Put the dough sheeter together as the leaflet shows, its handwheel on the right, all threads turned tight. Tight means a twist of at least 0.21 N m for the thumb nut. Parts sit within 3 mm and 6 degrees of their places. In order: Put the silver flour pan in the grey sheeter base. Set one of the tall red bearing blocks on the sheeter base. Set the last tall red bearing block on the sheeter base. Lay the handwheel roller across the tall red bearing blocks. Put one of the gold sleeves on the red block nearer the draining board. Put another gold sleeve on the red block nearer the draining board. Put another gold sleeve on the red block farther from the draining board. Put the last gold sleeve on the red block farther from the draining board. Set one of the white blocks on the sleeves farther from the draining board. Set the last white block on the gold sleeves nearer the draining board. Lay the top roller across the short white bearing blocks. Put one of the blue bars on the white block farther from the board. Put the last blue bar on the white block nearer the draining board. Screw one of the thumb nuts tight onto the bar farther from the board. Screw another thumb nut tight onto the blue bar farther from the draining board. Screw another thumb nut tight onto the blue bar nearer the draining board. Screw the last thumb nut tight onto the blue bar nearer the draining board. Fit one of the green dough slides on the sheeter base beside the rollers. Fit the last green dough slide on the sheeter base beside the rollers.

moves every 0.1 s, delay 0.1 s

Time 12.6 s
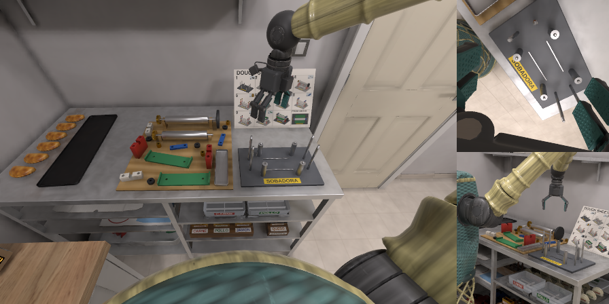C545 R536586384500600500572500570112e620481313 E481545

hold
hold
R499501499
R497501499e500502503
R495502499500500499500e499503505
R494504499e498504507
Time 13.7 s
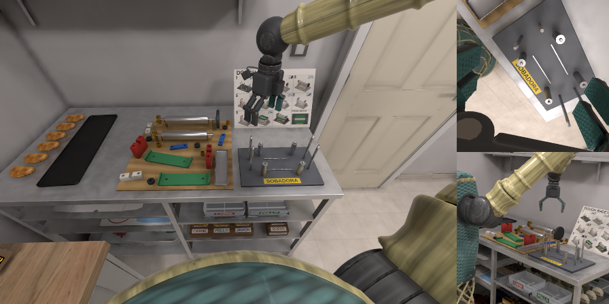C545 R530590383503600498573499568112e619485321 E481545

R486509497499501499500e498513518
R485509496499501499500e498515520
R484509496499501498500e498516521
R484510496499502499500e497517521
R483511497499503499500e498519521
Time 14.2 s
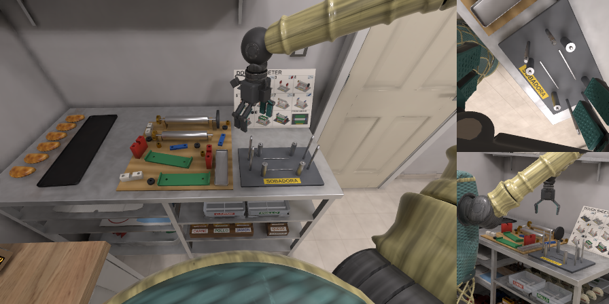C545 R521595382506600496575498567112e617493332 E481545

R484510496499503499500e498521522
R484510496499503499500e499522521
R484509496500503500500e499524521
R484509497500504500500e500525520
R485509497500504500500e500525520
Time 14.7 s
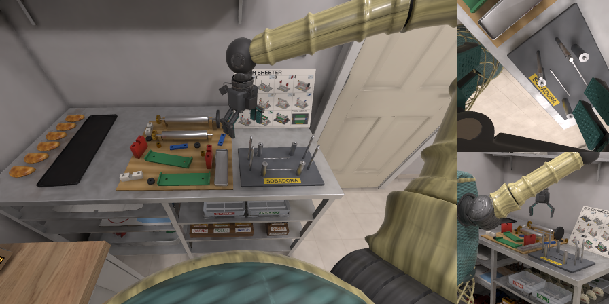C545 R513600380507600495579497562112e616505344 E481545

R486509497500505500500e500526519
R487508497501505500500e501526518
R487507498501505501500e501528517
R488506499501506501500e501527515
R490506499501506501500e502526513
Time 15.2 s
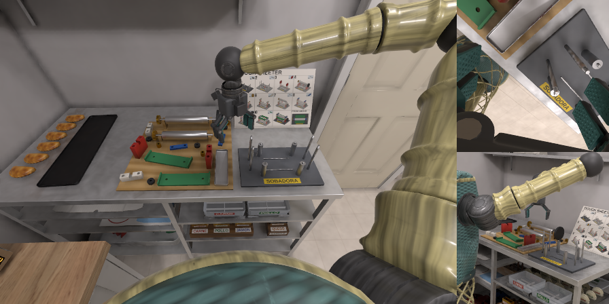C545 R505604379506600496585497553112e615519354 E481545

R491506499501506501500e502527513
R492505500501507501500e502527512
R493505501501507501500e503526510
R494504501501507501500e504523508
R496503501501507501500e503522507
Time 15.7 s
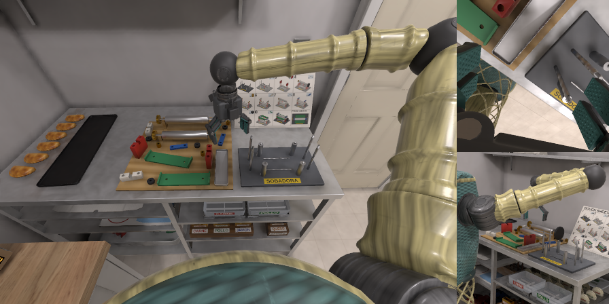C545 R501607379504600497591497542112e616533360 E481545

R496503501501507502500e504523506
R497503502501507501500e504523506
R498503502501506501500e502520505
R499502502501506501500e503517503
R499501502501505501500e504515502
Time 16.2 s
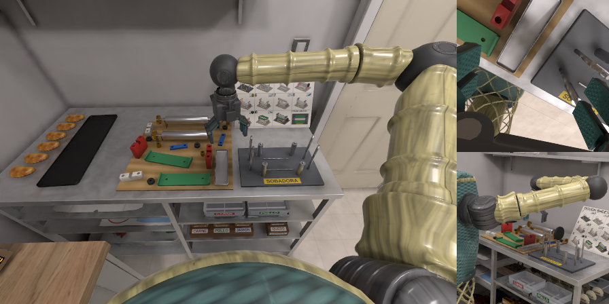C545 R500609380502600499596499530112e618544362 E481545

R499501502501505501500e502513502
R499502502500504501500e502512502
R500501501500503501500e502510501
R500501501501503500500e502507501
R500500501501503500500e500505501
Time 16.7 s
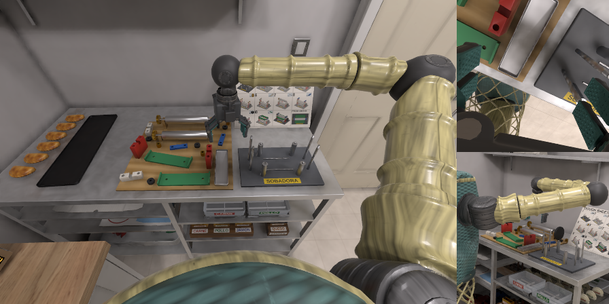C545 R500609381500600500597500522112e619550363 E481545

Re502503500
R500500500
hold
hold
hold
R499505500500502500460
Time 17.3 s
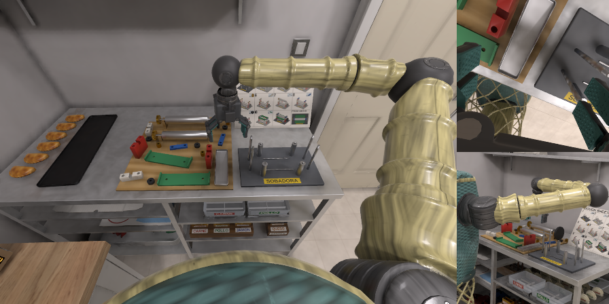C545 R500609382500600500598500521112e619551363 E481545

R499512499500504500460
R500522499500506500460
R500532500500508500460e499515503
R500543500500510500460e499520504
R500548499500509500460e499520504
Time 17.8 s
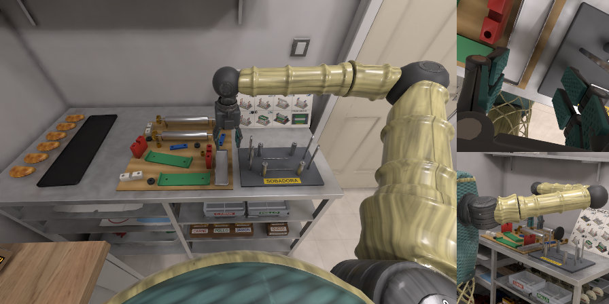C545 R500621382500600500599500510045e619557365 E481545

R500546499500506500481e497517504
R500540499500503500500e499517503
R500528499
R500517499
hold
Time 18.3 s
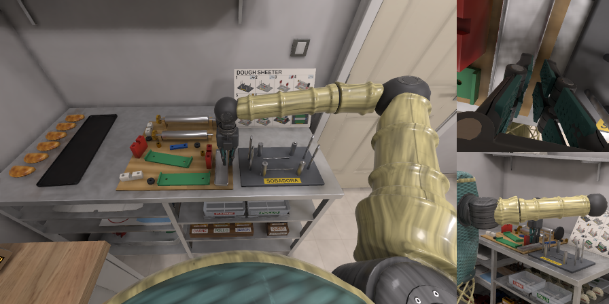C545 R500642381500600500600500502013e618564366 E481545

R499501500
R499500500
hold
R500501500
R500506501
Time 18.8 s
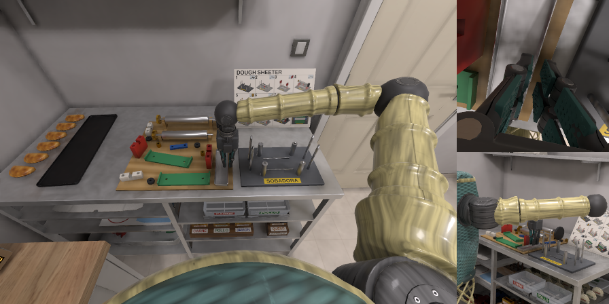C545 R500643381500600500600500502013e618564366 E481545

R500513502
R500515502
R500513501500500500487e499508501
R499506500
hold
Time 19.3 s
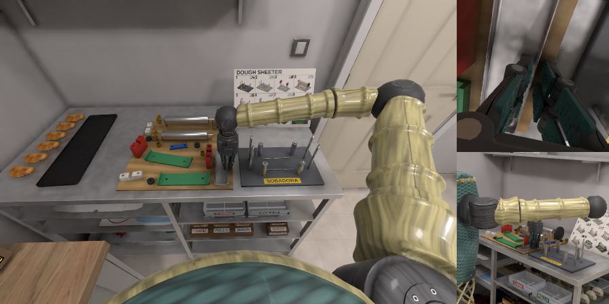C545 R500649382500600499600500502005e617567367 E481545

hold
hold
R500492499
R500481499
R499463500e503485497
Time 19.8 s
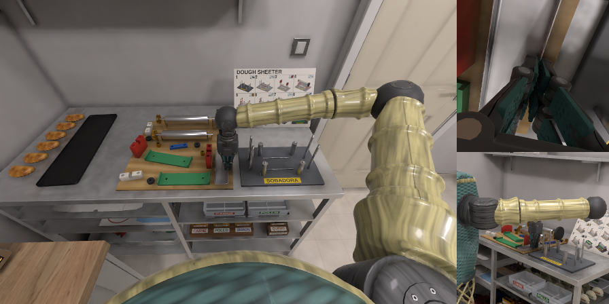C545 R500647382500600500600500502003e617565366 E481545

R500448500500499500500e505480495
R506442501500494500500e508479492
R513442502500489500500e514480488
R524447504500480500500e522484483
R535454506500471500500e528490478
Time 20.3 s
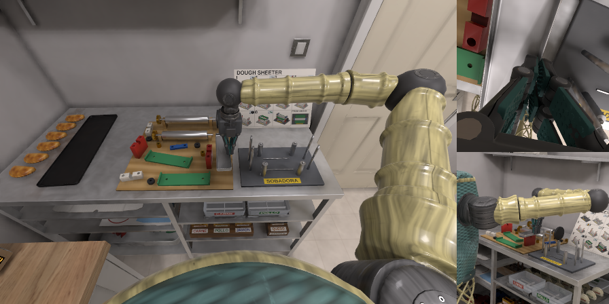C545 R505619383500600500599500515003e625555361 E481545

R542465507500466500500e534497474
R545476508500463500500e535505473
R546485508499461500500e533508473
R547492507499461499500e531510473
R547498507500462500500
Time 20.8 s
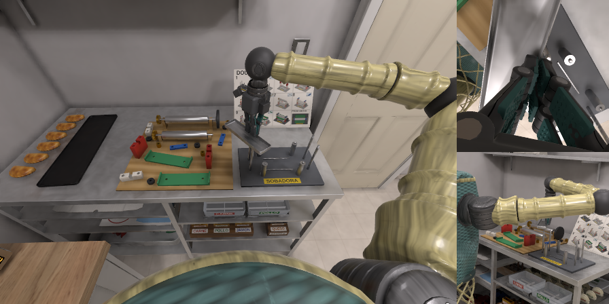C545 R528605387499600499567501574003e643557346 E481545

R546503507500462500500
R544508507500464500500
R539513507500468500500
R529517505500475499500
R519521502501484499500
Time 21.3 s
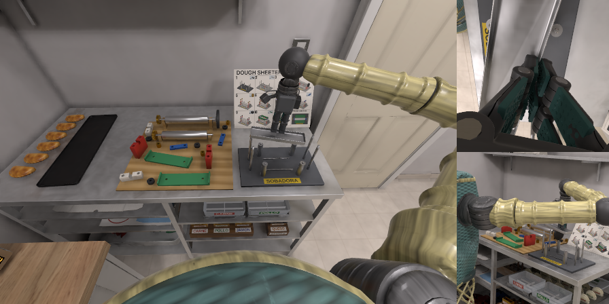C545 R552609391500600499508501600003e656564332 E481545

R508528501500492500500
R502535500e502511498
R500541499e502512499
R500541499e500510500
R499532499501500500500e499506501
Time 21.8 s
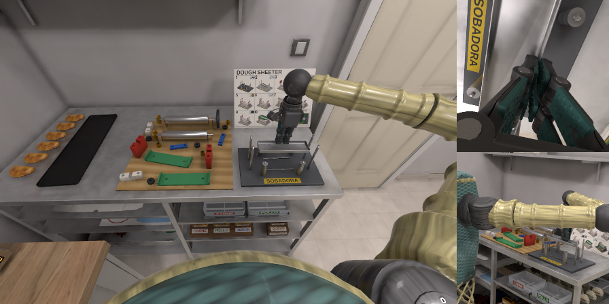C545 R556628391500600499497501600003e658569330 E481545

R499521499e499506501
R499509499
hold
R500499500
hold
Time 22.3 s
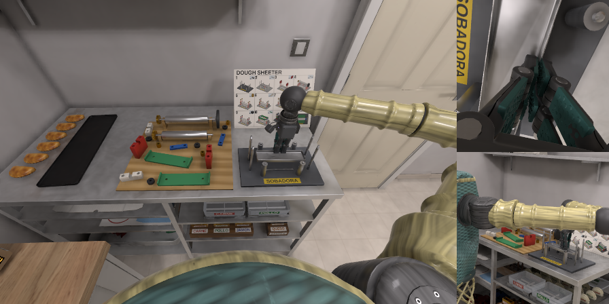C545 R555636391500600499497501600003e658571330 E481545

hold
hold
R499504501500500499500
R499510502500500498500
R500517502
R500521501
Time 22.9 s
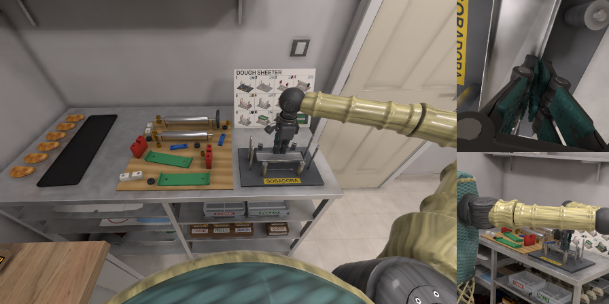C545 R555639392502600499497501600003e657571331 E481545

R500519499
R500515499
R499509499
R499505499
hold
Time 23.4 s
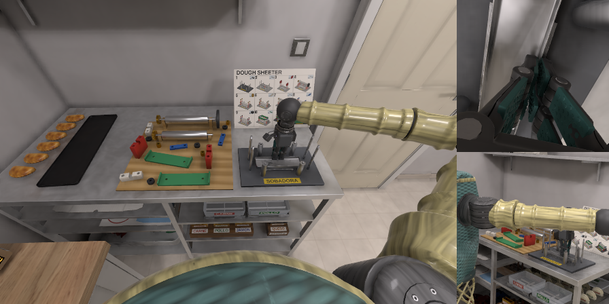C545 R555647392502600499497501600003e657572332 E481545

R500501500
R500501500
hold
R499499500
hold
hold
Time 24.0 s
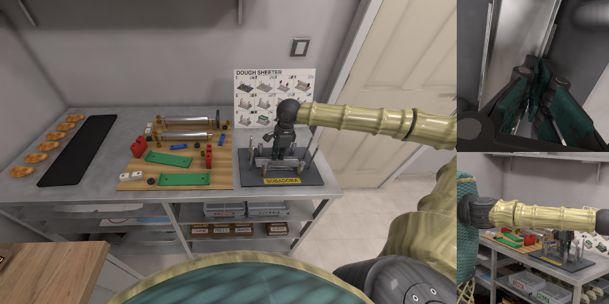C545 R555648392501600499497501600003e657572332 E481545

hold
R500500499500500500510
R500500500500500500504
hold
hold
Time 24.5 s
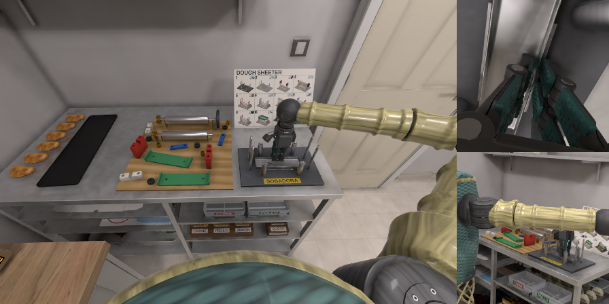C545 R555648393501600499497501600011e657572332 E481545

R499499499
R499493499
R500485500
R498472501
R495461503500502500500
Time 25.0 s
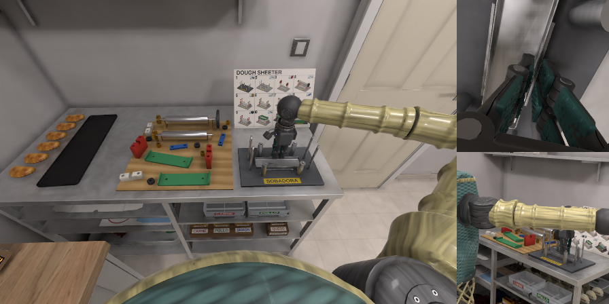C545 R555641393501600500497501600010e657571331 E481545

R487459512500507499500
R477464522500513499524
R465471529500520500500e469488535
R455476530500526500500e462488540
R449482523500530500500e458487540
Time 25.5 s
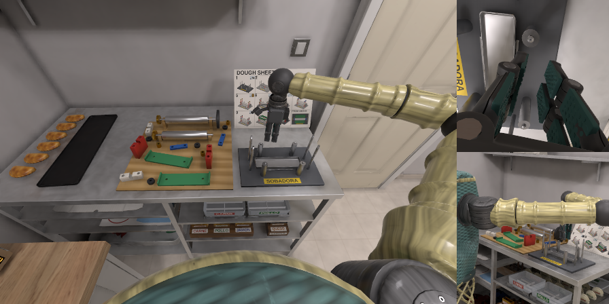C545 R541623404502600499527501596034e644564345 E481545

R445486515501532500500e460487535
R444491504501533500500e461489531
R445495494501533500500e463491527
R445499486501534500500e464491524
R445502480501534500500e464492522
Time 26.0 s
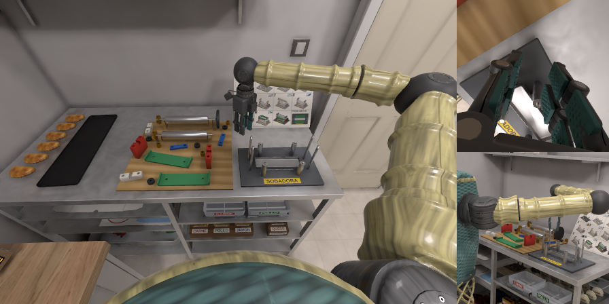C545 R510619405501600499579500562034e622557363 E481545

R445506476501533500500e463494521
R446509474500533501500e461495520
R452513476500530501500e465497517
R460516480500525500500e467501515
R473516487500517500500e478503510
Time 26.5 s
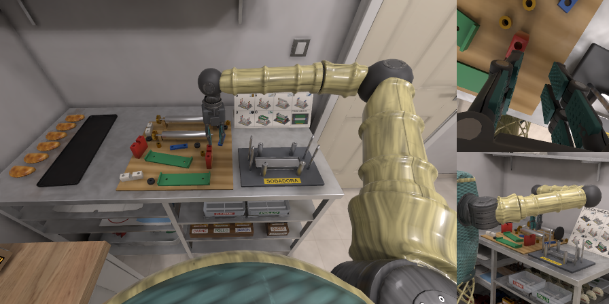C545 R484624393501600500600499509034e601555373 E481545

R485515493500509501500e487506506
R495510497500504501500
R499503499
hold
hold
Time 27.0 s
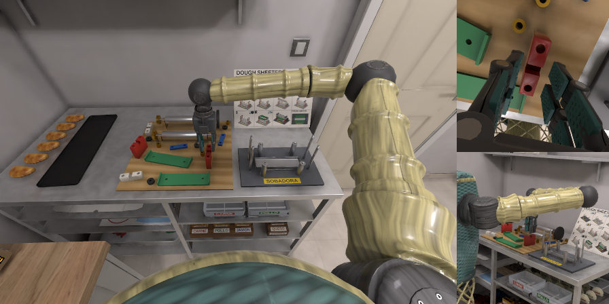C545 R479629391500600500600500500034e598557375 E481545

R500506499
R501512500
R501518500501499499500
R500520500e498509502
R499517499500500500500e498511502
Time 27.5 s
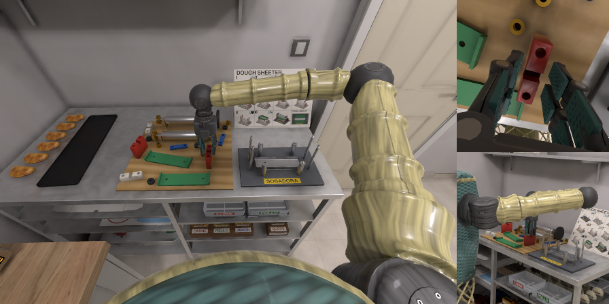C545 R480636391501600500600499501034e597559376 E481545

R500511500500500500478
R501505500
R500502499
hold
R500499499
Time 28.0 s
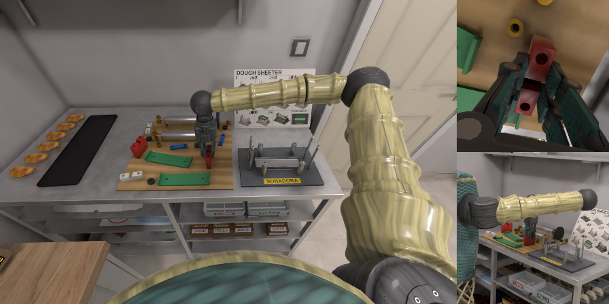C545 R480639391501600500600499501022e597561376 E481545

R500495499
R500488499
R501475499e505489497
R505462500e508487495
R514453500e516483491
R524449499e525480486
